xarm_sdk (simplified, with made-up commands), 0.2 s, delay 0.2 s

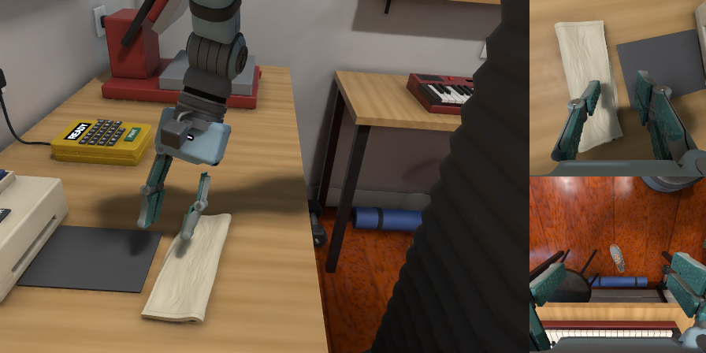R 429 -354 944, 0 0 -100, 0 100 0, 120. L -17 579 870, -35 24 -91, 24 96 16, 45. Camera -422 466 1206, 84 -3 -54, 1 -100 7
right.set_servo_cartesian([428.8, -353.8, 944.3, -179.9, 0.0, -180.0])
right.set_gripper_position(850)
left.set_servo_cartesian([-17.0, 578.5, 869.8, 170.0, -22.8, 170.1])
left.set_gripper_position(320)

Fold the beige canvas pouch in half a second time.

right.set_servo_cartesian([428.9, -353.9, 944.1, -180.0, 0.0, -180.0])
left.set_servo_cartesian([18.1, 557.3, 866.0, 186.4, -16.1, 132.8])
